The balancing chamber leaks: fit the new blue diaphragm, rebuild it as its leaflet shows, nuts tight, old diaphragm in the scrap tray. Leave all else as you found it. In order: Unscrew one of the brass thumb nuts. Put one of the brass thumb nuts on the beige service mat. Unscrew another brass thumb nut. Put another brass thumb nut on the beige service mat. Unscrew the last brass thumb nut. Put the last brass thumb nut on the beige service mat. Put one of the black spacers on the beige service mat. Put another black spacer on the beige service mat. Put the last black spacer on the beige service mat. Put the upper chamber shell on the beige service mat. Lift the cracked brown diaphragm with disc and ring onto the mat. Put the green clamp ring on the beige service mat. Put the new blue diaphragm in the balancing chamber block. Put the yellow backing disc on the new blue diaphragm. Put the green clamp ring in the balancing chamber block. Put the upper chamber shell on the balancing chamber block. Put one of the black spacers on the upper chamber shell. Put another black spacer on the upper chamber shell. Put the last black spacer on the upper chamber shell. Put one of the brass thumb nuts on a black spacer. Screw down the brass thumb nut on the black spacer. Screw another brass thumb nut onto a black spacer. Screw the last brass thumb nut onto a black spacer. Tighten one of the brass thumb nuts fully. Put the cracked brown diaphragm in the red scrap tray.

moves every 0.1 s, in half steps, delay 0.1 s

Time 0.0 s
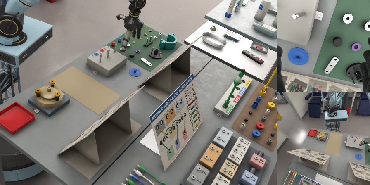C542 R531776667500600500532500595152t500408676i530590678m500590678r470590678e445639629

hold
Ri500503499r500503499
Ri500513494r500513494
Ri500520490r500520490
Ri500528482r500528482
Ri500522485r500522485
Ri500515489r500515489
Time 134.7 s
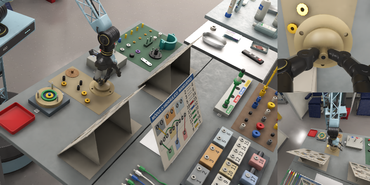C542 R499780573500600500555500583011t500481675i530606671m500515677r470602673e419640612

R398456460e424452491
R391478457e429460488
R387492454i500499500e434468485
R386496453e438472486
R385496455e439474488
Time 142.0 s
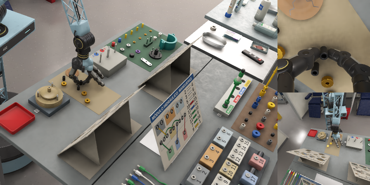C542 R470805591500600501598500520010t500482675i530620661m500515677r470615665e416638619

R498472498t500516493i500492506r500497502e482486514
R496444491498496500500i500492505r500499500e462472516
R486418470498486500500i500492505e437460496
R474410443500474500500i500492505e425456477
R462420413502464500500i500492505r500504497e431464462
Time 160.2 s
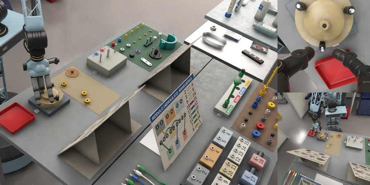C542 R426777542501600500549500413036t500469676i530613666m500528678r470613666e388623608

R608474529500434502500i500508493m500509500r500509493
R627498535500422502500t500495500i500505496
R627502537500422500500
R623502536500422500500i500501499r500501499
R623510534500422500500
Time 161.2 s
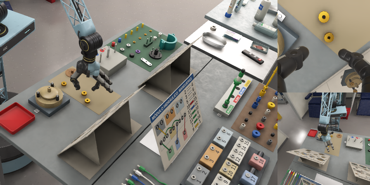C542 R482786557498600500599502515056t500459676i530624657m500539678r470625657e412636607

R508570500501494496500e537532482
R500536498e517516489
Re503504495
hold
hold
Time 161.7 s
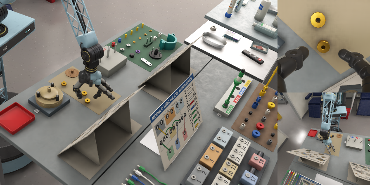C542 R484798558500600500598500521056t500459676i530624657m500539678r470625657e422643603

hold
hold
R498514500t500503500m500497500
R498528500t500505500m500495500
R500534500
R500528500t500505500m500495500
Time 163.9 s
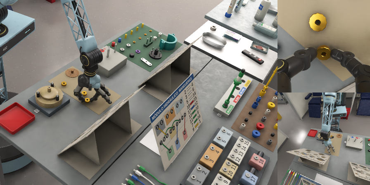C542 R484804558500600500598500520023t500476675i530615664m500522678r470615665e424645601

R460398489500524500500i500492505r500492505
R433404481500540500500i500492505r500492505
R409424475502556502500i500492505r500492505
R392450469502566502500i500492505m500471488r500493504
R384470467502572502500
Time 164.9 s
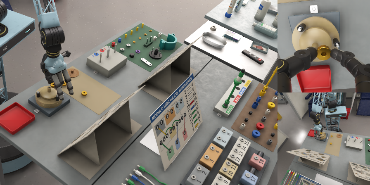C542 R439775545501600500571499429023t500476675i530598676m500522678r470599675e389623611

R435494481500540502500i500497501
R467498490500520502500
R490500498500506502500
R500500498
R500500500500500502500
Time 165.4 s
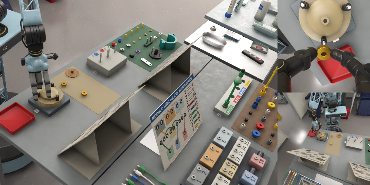C542 R424773541501600501545500411023t500476675i530595676m500522678r470598675e382621611

hold
R500502500
R500514498
R498528498
R498534498
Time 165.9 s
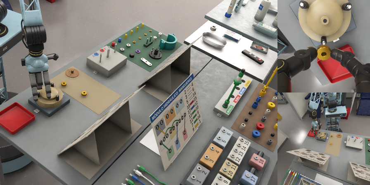C542 R424774541500600500545500411023t500476675i530595676m500522678r470598675e384621610

R498530500
R500524502
R500518500
R500514500
R500512500
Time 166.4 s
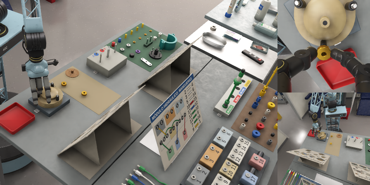C542 R424782541500600500545500411023t500476675i530595676m500522678r470598676e390624607

hold
hold
R498488500
R498476500
R498464500
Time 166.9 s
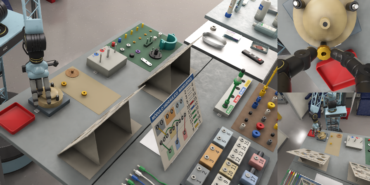C542 R424783541500600500545500411023t500476675i530595676m500522678r470598676e391624607

R500460502
R502466502t500509497i500501500m500486494
R502472500t500510497m500486494
R500484500t500494504i500530481m500509506r500527481
R500494500t500496504m500506505
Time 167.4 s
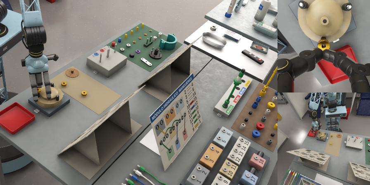C542 R424774541500600500545500411000t500487672i530596676m500505673r470598676e383621610

Rt500498503m500504504
Rt500501502m500499502
Rt500503501m500497501
Rt500500501m500503500
R500502500t500495500m500507500
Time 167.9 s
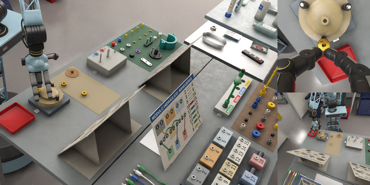C542 R424773541500600500545500411001t500485676i530624658m500510678r470624657e383621611

R500508500t500491500m500511500
R500510500t500489500m500512500
R500512500t500488500m500512500
R500510502t500489500m500512500
R500510500m500508500
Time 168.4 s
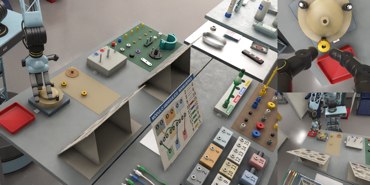C542 R424775541500600500545500411024t500475676i530624657m500523678r470624657e384622610

R500510500
R500512500
R500512502
R500510500
R500514500
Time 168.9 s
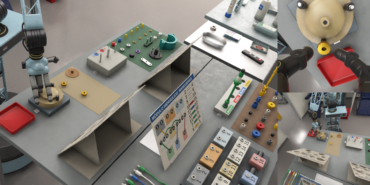C542 R424778541500600500545500411039t500468676i530624657m500530678r470624657e387623609

R500520500
R500522500
R500522500
R500516500
hold
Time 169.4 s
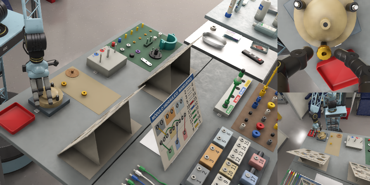C542 R424783541500600501545500411039t500468676i530624657m500530678r470624657e391624607

hold
hold
hold
R523500491
R545502482
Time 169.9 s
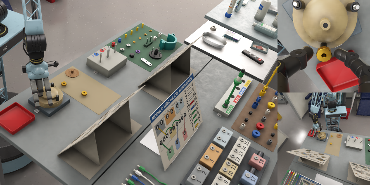C542 R424784541500600500545500411039t500468676i530624657m500530678r470624657e392625606

R547504476
R535502471
R518498465t500504499
R505500460
R487500460t500505498
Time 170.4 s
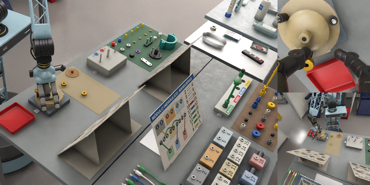C542 R434784536500600501544501410043t500464677i530624657m500530678r470624657e399629604

R473500465t500503499
R458500478
R454502494
R457502511t500495501
R466502523t500493502
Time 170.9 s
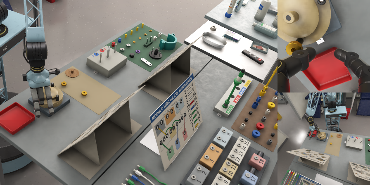C542 R427784528500600501544500410033t500474674i530624657m500530678r470624657e398629599

R477502536t500491502
R494502546t500488503
R514502546t500487503
R530502538t500490503
R544502524e518506520
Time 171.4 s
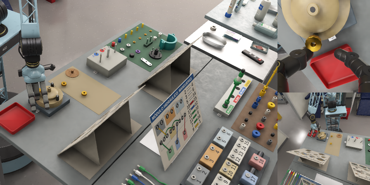C542 R422784536500600501545500411043t500464676i530624657m500530678r470624657e393626603

R541502507t500501500e526510514
R537500492t500503500
R529500480t500505499
R517500469t500506499
R505500462t500507499
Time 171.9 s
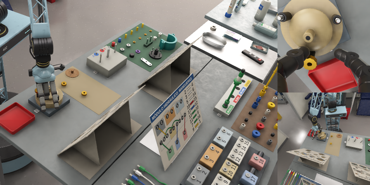C542 R433785537500600500545501411047t500460677i530624657m500530678r470624657e398628605

R487500460t500508498
R472500463t500507498
R458502478t500503499
R454502494
R457502511t500496501
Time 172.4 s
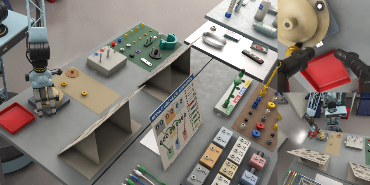C542 R430785528500600501544501410035t500473674i530624657m500530678r470624657e399630600

R464502523t500493502
R477502536t500491503
R492502545t500488503
R512502548t500487503
R531502544500500500500t500487503
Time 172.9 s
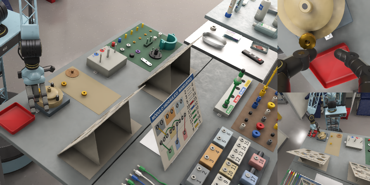C542 R421785533500600500545500411033t500474674i530624657m500530678r470624657e393627602

R547502527t500494501
R543502508t500499500
R535500490t500502500
R529500480t500504499
R519500470t500505499
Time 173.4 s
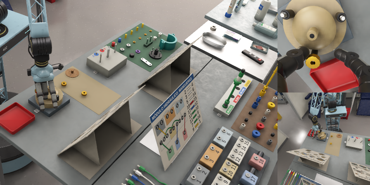C542 R431785538500600500545500411047t500460677i530624657m500530678r470624657e397627605

R505500462t500507499
R487500460t500508499
R469500464t500508499
R450502474t500504499
R448502492e485492493
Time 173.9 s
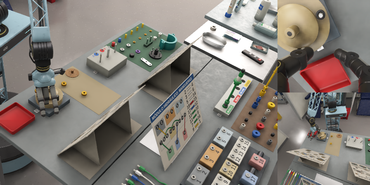C542 R433785529500600500544500410036t500471675i530624657m500530678r470624657e400630600

R457502511t500495501e483490504
R468502525t500494501
R477502536t500492502
R492502545t500489503
R512502546t500488503
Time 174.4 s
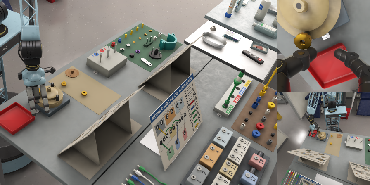C542 R422785531501600500545500411032t500475674i530624657m500530678r470624657e395627601

R531502544t500487503
R547502527
R542502512
R522500501t500502499
Rt500504499
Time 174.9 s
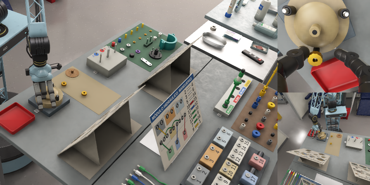C542 R429785539500600500545500411047t500460677i530624657m500530678r470624657e396627605

R500500500t500506499
Rt500506499
R502500498t500506499
R513500489t500506499
R522500476t500506499
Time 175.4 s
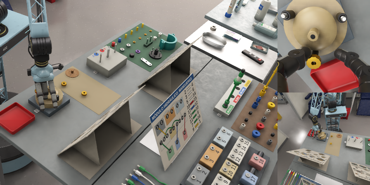C542 R430785539500600500545500411043t500464677i530624657m500530678r470624657e397627605

R518500465t500507498
R505500460t500507498
R487498460t500507498
R473500467
R462500479t500500501
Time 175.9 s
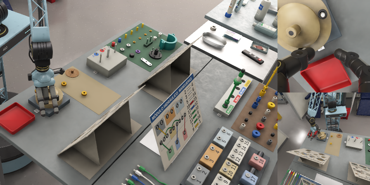C542 R432785530500600500544500410035t500472674i530624657m500530678r470624657e400630601

R457502492t500497501
R459502509t500495502
R466502523t500493502
R479502536t500491502
R494502544t500489503
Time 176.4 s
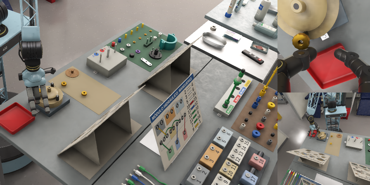C542 R423785530501600500545500411032t500475674i530624657m500530678r470624657e396628599

R513502544t500488503
R531502542t500489502
R545502527
R543500508
R539500492t500503500
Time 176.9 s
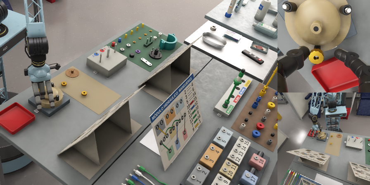C542 R428786539500600500545500411047t500460677i530624657m500530678r470624657e395626604

R531500480t500505499
R520500468t500506499
R505500462t500507499e518512486
R486500462t500508499
R469500464t500508499
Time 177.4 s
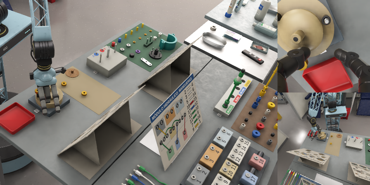C542 R435786533500600500544500410043t500464677i530624657m500530678r470624657e400630602

R453500473t500504499
R449502490
R457502511t500496501
R464500523t500494501
R469498518t500492502
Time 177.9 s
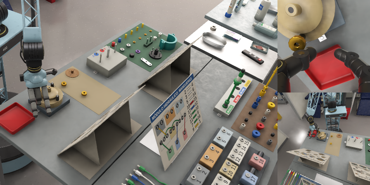C542 R424785529501600500544500410032t500475674i530624657m500530678r470624657e397629599

R475498513t500490502
R480498526
R487498546t500498500
R512498554
R533500544t500501500
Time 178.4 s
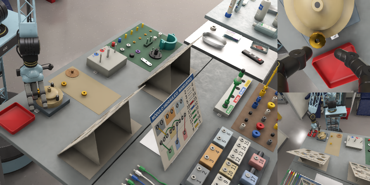C542 R419785537501600500545500411041t500466676i530624657m500530678r470624657e391625603

R530502523
hold
hold
hold
Rt500502500m500498500
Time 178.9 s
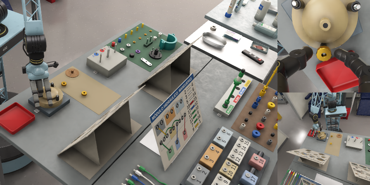C542 R424785541500600500545500411040t500467676i530624657m500530678r470624657e392625606

R498502500t500505500m500495500
hold
Rt500505500m500495500
Rt500505500m500495500
R500500500500506500500t500505500m500495500
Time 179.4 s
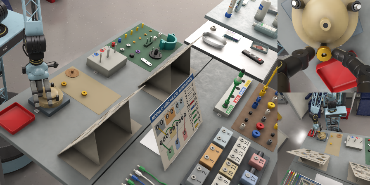C542 R424785541500600500545500411030t500472676i530624657m500525678r470624657e392625606

R500500500500530500500t500505500m500500499
R500500500500558500500t500506498m500491497r500499501
R500500500500572500500t500519492i500497502m500470487r500496504e528508523
R500500500500576500500t500531485i500493506m500452474r500494505
R502500500500574500500t500535482i500490508m500448468r500492506
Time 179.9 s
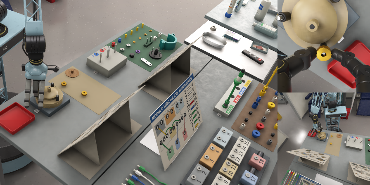C542 R424785541500600500503500400024t500476676i530621660m500523677r470623659e395626608

R500498500500574500500t500535482i500492506r500492506
R500498500500574500500i500494504r500492506
R500498500500574500500i500498502r500492505
R500498500500574500500r500492505
R500498500500568500500i500502499r500492505e531516528
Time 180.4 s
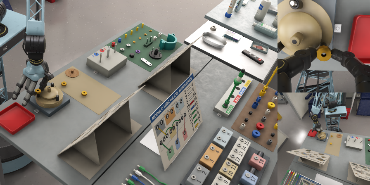C542 R424786541500600500438500422023t500476675i530607671m500522677r470610668e403629615

R500498500500542500500i500499500r500492505
Ri500497501r500492504
R500498498500502498500t500531485i500497502m500453473r500491504
Rt500535482i500494503m500449469r500492504
Ri500494503
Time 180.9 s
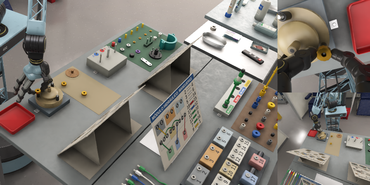C542 R424786541500600500420500440023t500476675i530606671m500522677r470598674e407631618

R500498498500504500500i500497502
R500498498500524500500i500496502
R500498500500548500500
R500498500500558500500i500499500
R500498498500556498500i500499500
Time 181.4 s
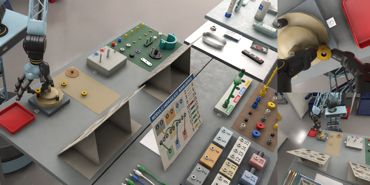C542 R424785542500600499408500460022t500476675i530598675m500522677r470594676e409633620

R501498496500536498500
Ri500497501
hold
hold
R500498500500526500500e519514515
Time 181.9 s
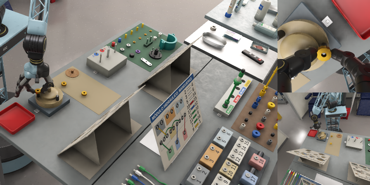C542 R424785541500600499402500480022t500477675i530596676m500522677r470594676e413635623

R500498500500550500500
R500498500500560500500
R498498500502556498500
R498498500500536500500
R498498500500514500500
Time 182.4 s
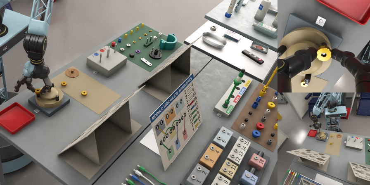C542 R424785541500600500402500521022t500476675i530596676m500522677r470594676e419639628

hold
hold
Rt500518493i500499500m500471488
Rt500499500i500501500m500499500
R500496500500504500500i500501500m500500501
